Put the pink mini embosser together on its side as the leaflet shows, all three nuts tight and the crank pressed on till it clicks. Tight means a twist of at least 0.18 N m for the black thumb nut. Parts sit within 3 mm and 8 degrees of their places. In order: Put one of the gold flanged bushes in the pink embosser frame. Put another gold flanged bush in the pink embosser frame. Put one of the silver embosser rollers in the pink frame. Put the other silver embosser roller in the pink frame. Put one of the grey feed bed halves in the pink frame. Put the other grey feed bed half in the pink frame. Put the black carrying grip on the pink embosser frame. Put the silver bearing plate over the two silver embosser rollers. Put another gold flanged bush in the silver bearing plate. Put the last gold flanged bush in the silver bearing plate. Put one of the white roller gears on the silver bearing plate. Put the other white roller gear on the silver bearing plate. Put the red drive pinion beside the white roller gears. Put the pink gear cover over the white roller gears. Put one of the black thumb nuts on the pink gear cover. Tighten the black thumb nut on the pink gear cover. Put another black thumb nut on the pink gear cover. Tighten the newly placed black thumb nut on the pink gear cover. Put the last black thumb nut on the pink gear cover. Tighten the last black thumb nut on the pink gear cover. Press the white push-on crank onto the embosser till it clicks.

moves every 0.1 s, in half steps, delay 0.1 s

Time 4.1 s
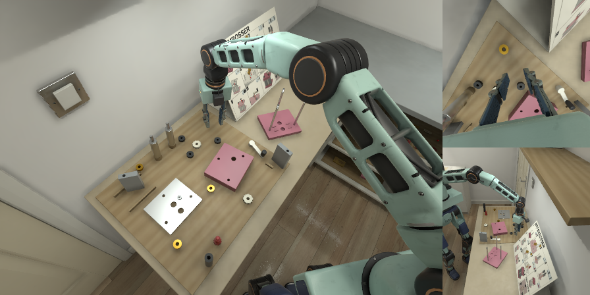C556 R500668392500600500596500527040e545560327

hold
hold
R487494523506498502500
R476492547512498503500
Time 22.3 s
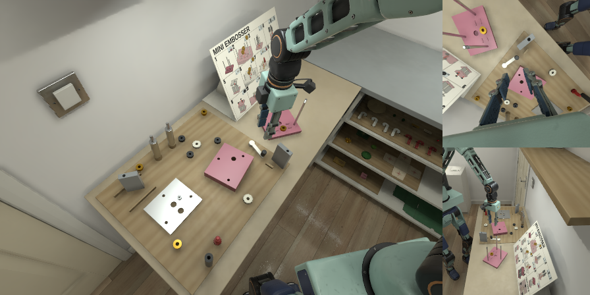C556 R538641360501600501530500405040e557512299

R431530420499494502500
R429532419500494500500
R429532419500494500500
R429532416499494502500
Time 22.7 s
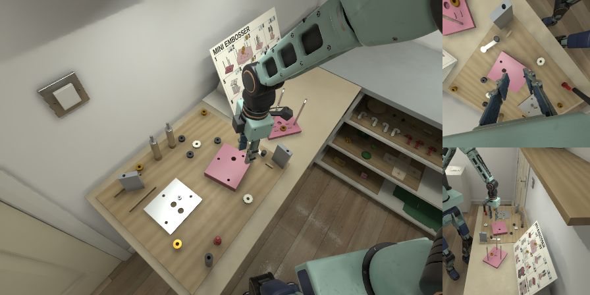C556 R523648342501600501534500406040e550512292

R429530419499494502500
R429532419
R429532419500496500500
R430532417500494500500
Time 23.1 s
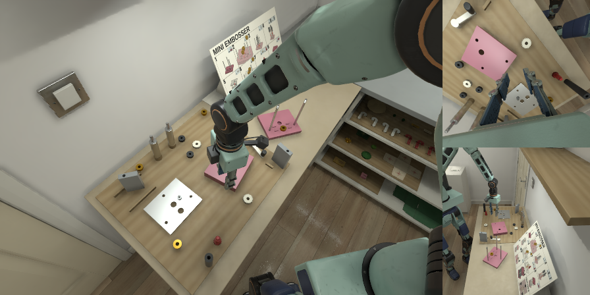C556 R507655324500600501538500407040e541514285

R429530419499494502500
R429532419499494502500
R429532419499494502500
R431532420500494500500
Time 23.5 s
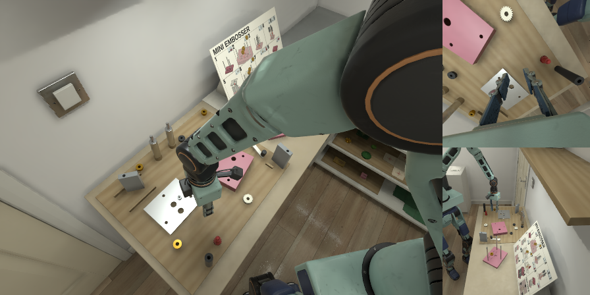C556 R492662306500600500542500409040e530519276

R436528426500494500500
R446526437499496502500
R462520456
R477512473499498502500
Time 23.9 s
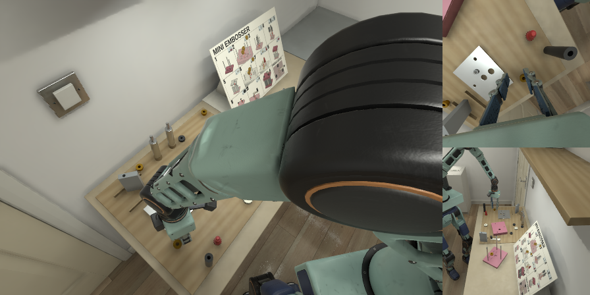C556 R478668289501600500545500411040e521526267

R489504488
hold
hold
hold
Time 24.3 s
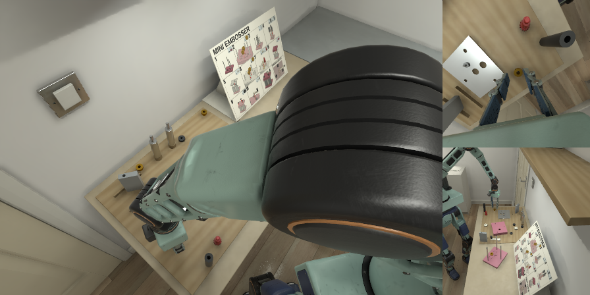C556 R475670286500600500546500411040e520528265

hold
R500500500500482500500
R500498500500462500500
R499496502500446500500
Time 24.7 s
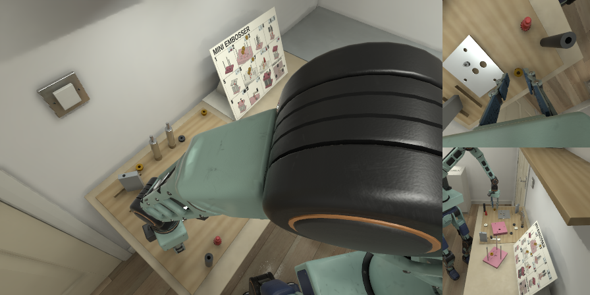C556 R475670286500600500550500414040e520528266

R498496499500434500500
R498498499500430500500
R500500500500430500500
R500500500500428500500e509498533
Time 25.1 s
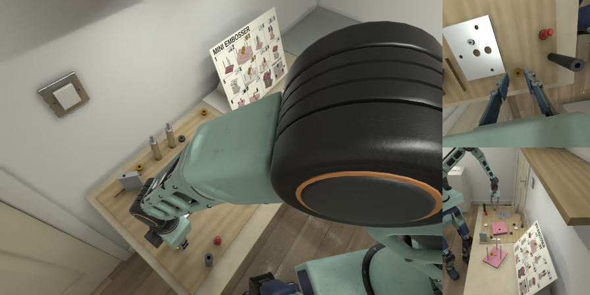C556 R475669286500600500584500445040e521527270

R500500500500430500500
R497500501499440502500
R498502499500450500500
R500502500500464500500
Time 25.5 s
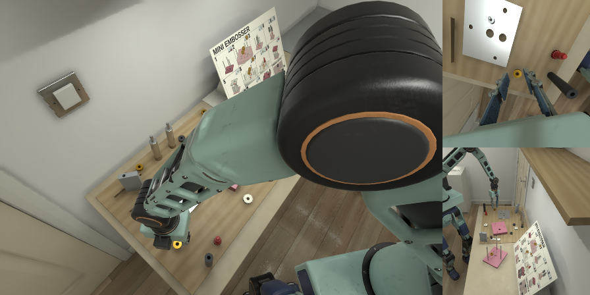C556 R475669286500600501600500494040e523527276

R500502500500478500500
R500502500500490500500
hold
R500500500
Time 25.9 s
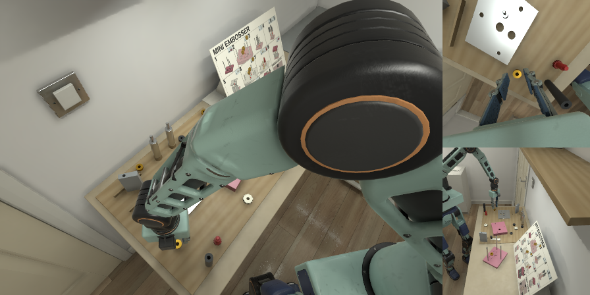C556 R475670286500600501599500513040e523527278

hold
hold
R500516500
R500530500497500501500
R500530500
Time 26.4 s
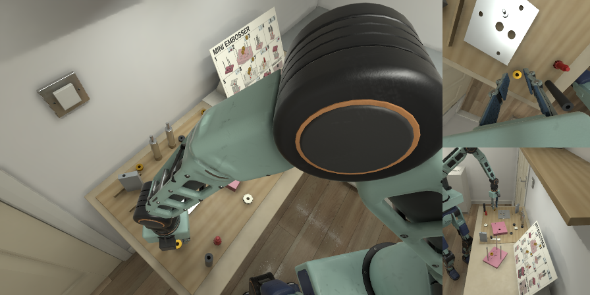C556 R475672286500600501599500513040e522528278

R502520501
hold
hold
R500500500
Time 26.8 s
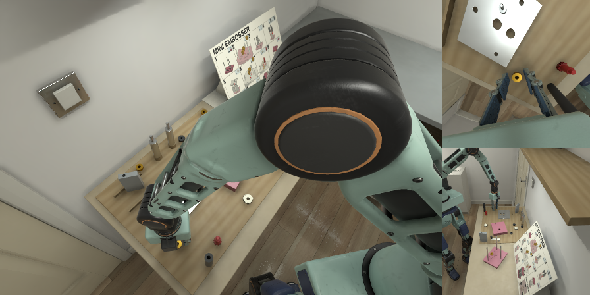C556 R475676286500600500599500513040e520531280

R500500500500500500460
hold
hold
hold
hold
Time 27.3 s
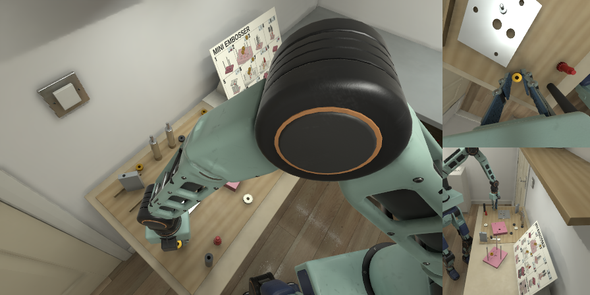C556 R475676286500600500599500513023e520531280

hold
hold
hold
hold
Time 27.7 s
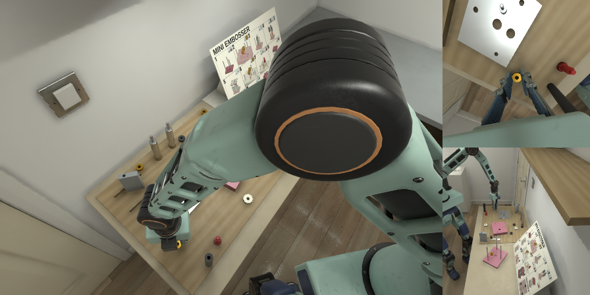C556 R475676286500600500599500513022e520531280

hold
R504474505
R511450512
R527442532500498500500
R544450556499496497500
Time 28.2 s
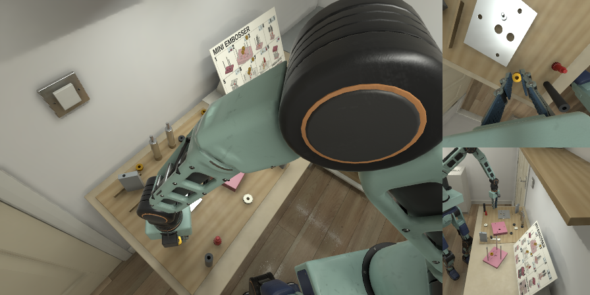C556 R477669288499600500599501514022e524527280

R556460571498494499500
R563468578500494500500
R565472579500496500500
R565472582499496497500
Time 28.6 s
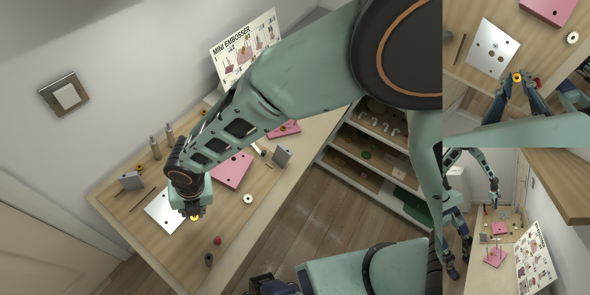C556 R489660304499600500598501518022e535519287

R565470582501494498500
R564470581501494498500
R565470582501494498500
R563472583500494500500
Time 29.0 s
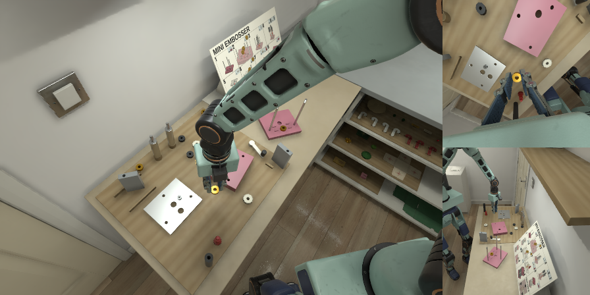C556 R503654322500600500598500522022e548514295

R564472581500494500500
R565470582
R565470582501496498500
R565472582501494498500
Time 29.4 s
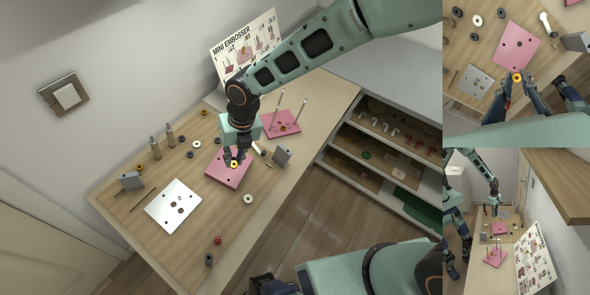C556 R517647340499600500597501525022e559512300

R565472582500494500500
R565472582500494500500
R564472581501494498500
R564472581503494499500
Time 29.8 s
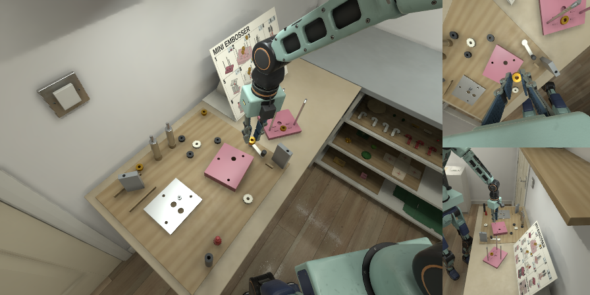C556 R531641358500600500595501530022e569512305

R564472581503494499500
R566472580500494500500
R565472582500496500500
R565474582502496501500
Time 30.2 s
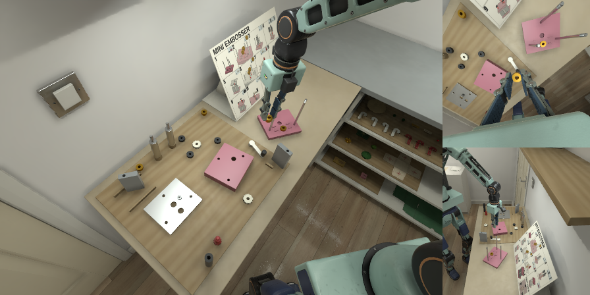C556 R545635376499600500594501534022e576514311

R565478582503494499500
R564488581501494498500
R556512571501496498500
R546540557501496498500
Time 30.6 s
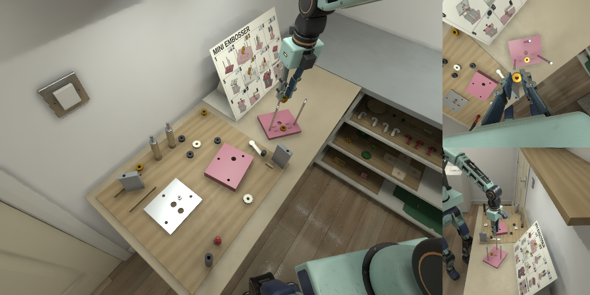C556 R559631394500600500592500538022e582520318

R534572539
R519594525502498501500
R512604515
R506604509e506554535
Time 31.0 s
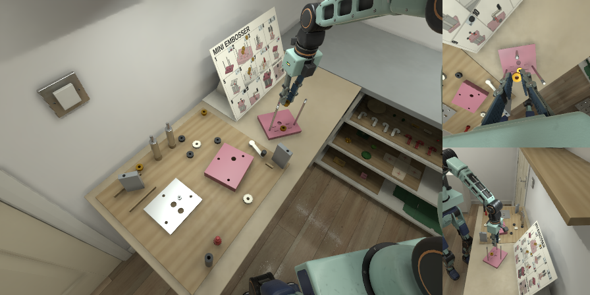C556 R566648402500600500592501540022e585532328

R504596505503500499500e503552531
R502582504
R502554501
R500532500
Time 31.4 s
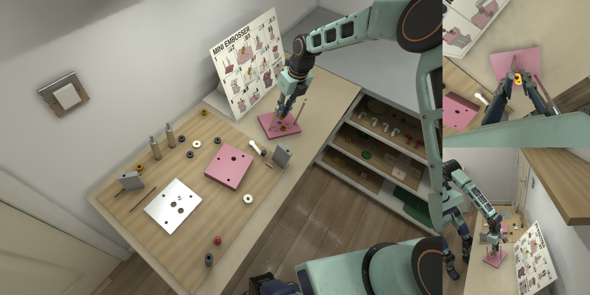C556 R567667403500600500592500540022e585543335

R500514500
R500508500
hold
hold
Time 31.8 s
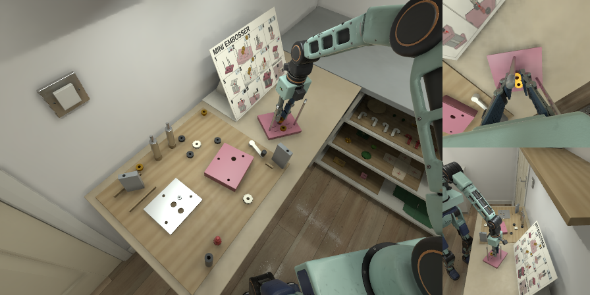C556 R567670403500600501592500540022e585546337

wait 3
R500506500
R501512503
R501514503
R500510500
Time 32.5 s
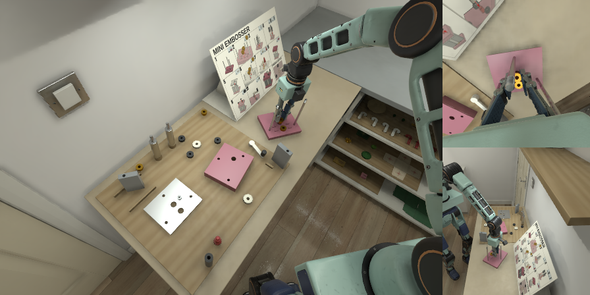C556 R567672404500600501592500540022e585547337

R503506499
R504504501
R501502503
R496502502
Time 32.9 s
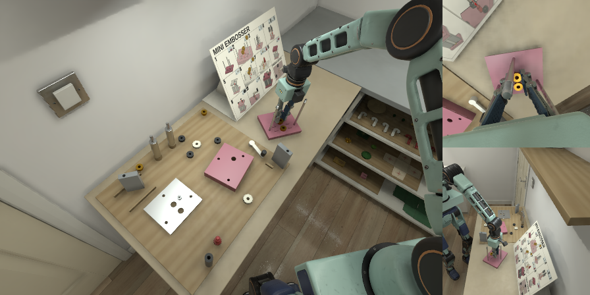C556 R567673404500600501592500540022e585548338

R494502498
R496502495
R499502494
R503502495
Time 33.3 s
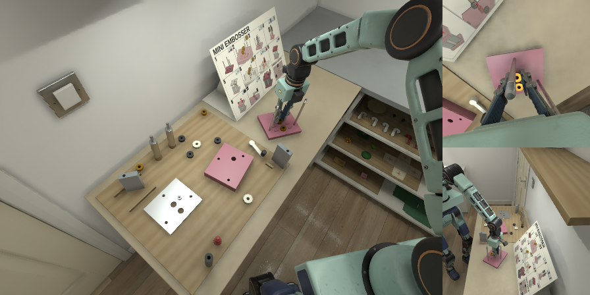C556 R566673404500600501592500540022e585548338

R504502501
R505502503
R502502501
R497502501
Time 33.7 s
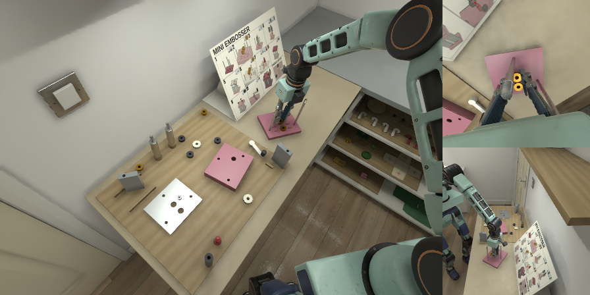C556 R567674404500600501592500540022e585548338

hold
hold
hold
R500504500
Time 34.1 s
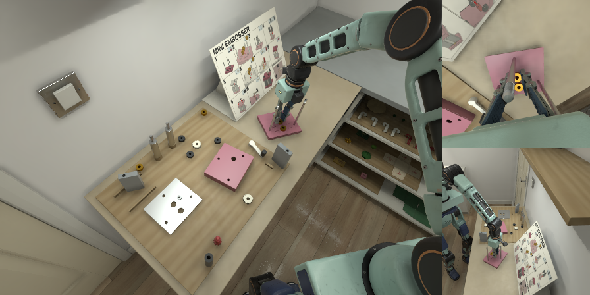C556 R567674404500600501592500540022e585548338

R500508500
R500508500
hold
hold
R500502500500500500510
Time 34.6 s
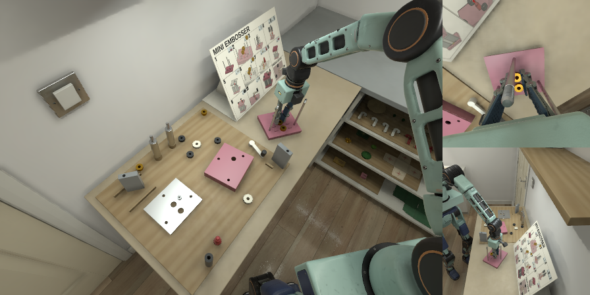C556 R567675404500600501592500540022e585549338

R500502500500500500509
hold
hold
hold
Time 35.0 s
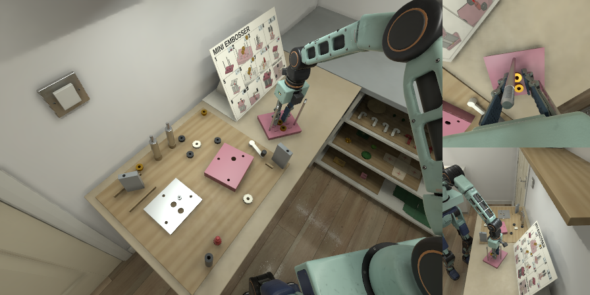C556 R567675404500600501592500540031e585549338

hold
R497472501
R496442499500500500511
R492414497
R489400498
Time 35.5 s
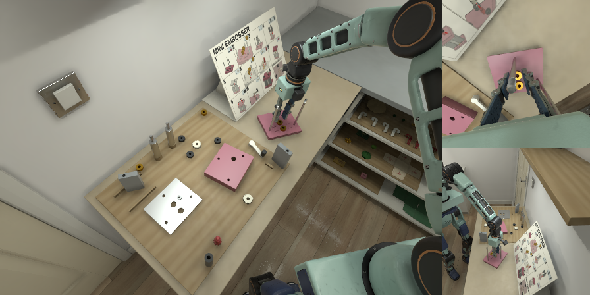C556 R566669404500600501592500540033e585545337

R487392498500498500500
R484394494
R480404494
R468414493499498502500
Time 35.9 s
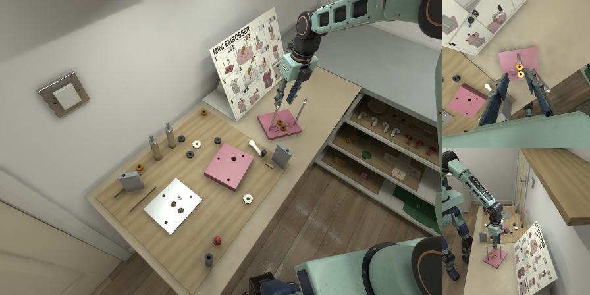C556 R564647403500600502591500541042e584532329

R447440486499494502500
R425470479500492500500
R406490476500492500500
R398502473502492501500
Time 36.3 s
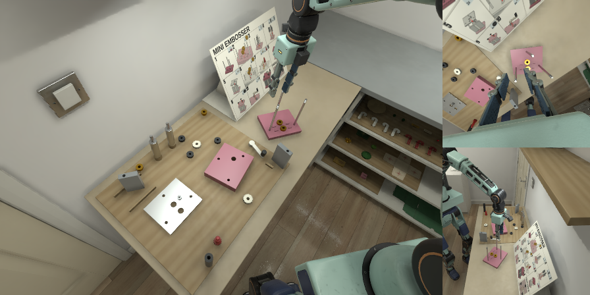C556 R553633399499600502590500544042e581526324

R396506472502492501500
R395506471502492501500
R396506472502492501500
R396506472502492501500
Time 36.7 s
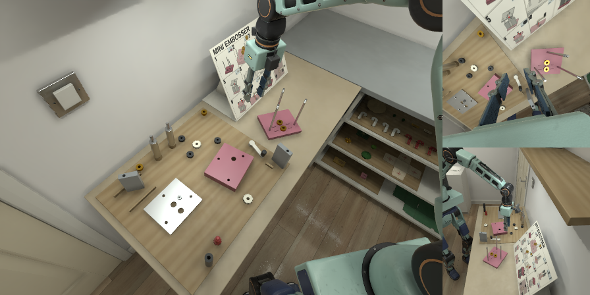C556 R530634393498600503587500549042e570527322

R396504472503492502500
R395504471502490504500
R396506472501490503500
R396506472502492501500
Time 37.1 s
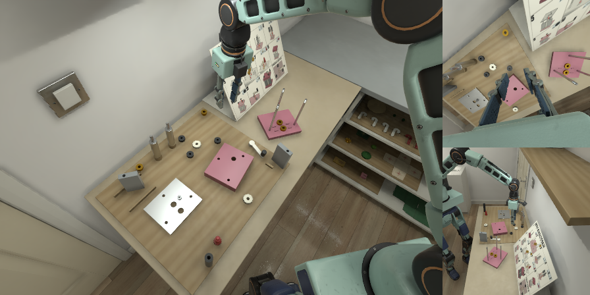C556 R507635386497600504583500555042e559530320

R396506472503492502500
R396504469503492502500
R396504472503492502500e447538496
R400508474502492501500
